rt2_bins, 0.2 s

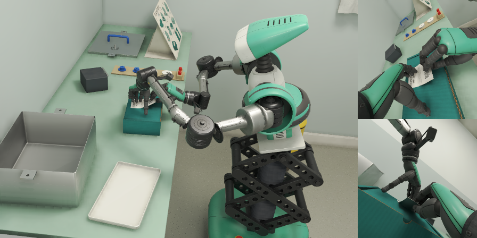R 549 -7 918, 88 5 -48, 48 4 88, 0, tips 14 43 124, 21 54 125, 4 54 126, -12 51 121, -27 52 109. L 590 41 907, -1 3 -100, -40 92 3, 96, tips 15 11 123, 21 -104 124, 4 -104 125, -13 -105 121, -28 -103 103. Base. Camera 385 1575 1814, 2 -85 -53, -99 -7 7

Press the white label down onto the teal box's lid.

0 128 128 128 128 128 128 255 128 128 128 128 128 128 128 128 128 128 128 128 128 128 128 128 128 123 128 128 128 0 128 128 128 128 128 128 128 128 128 128 128 128 128 128 128 128 128 128
